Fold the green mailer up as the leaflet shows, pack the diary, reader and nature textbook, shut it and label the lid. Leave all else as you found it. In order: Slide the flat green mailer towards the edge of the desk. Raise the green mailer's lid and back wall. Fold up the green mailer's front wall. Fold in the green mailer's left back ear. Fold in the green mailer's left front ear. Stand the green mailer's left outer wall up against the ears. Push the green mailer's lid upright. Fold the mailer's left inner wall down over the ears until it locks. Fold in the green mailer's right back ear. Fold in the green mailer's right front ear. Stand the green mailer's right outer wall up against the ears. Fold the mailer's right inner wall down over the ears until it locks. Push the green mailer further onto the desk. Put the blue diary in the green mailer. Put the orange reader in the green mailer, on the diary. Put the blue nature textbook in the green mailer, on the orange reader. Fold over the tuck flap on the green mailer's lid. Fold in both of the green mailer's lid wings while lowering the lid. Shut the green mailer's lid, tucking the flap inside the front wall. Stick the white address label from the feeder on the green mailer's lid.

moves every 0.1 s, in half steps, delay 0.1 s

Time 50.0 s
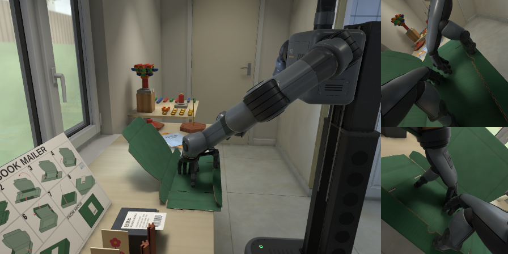C517 R522629513518598499402518501066t517510624i528592625m506593625r483593621e600573580 L502635496498600499521499402096t517511622i529396624m506394624r482395621e548536414

R526500495500500483500t502504501
R522506497501500486500t502500501
R517510498501500488500t501498500
R511518498t500496500 Lm500516503
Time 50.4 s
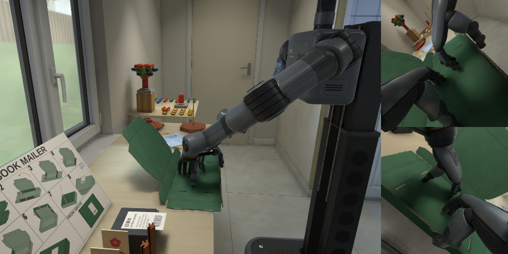C517 R528629512527596500404527500065t518511625i528592625m506593625r483593621e600573579 L502635496498600499521500402096t517511622i529396624m506394625r482395621e548536414

R504524501501502496500t500495500
R504526501t499495500
R506524499t499496499
R510528500t499497499i500501500
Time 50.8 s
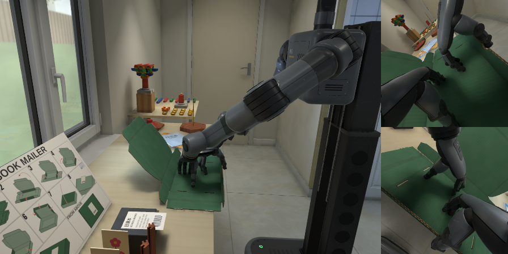C517 R529631512528596499404528501071t518504624i528591625m506592624r483593621e601573578 L502635496498600499521499402096t517511622i529396624m506394625r482395621e548535414

R512532501t499498499
Rt499498500i500502500
Rt499499500
Rm500500501
